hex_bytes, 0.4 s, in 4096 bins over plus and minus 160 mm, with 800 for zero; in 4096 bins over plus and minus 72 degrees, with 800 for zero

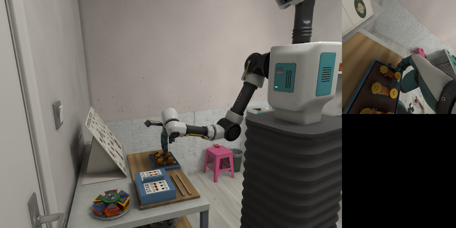R -40 432 1044, 0 100 -1, -13 1 99, 28, tips 15 25 124, 24 69 125, 6 67 125, -10 41 56, -22 41 52. Base. Camera 493, -1 23 97, 100 3 0

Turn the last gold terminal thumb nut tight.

7F28087F18058032C9A3B8008008008008008008008008008007FE83480D7EE83D800800800
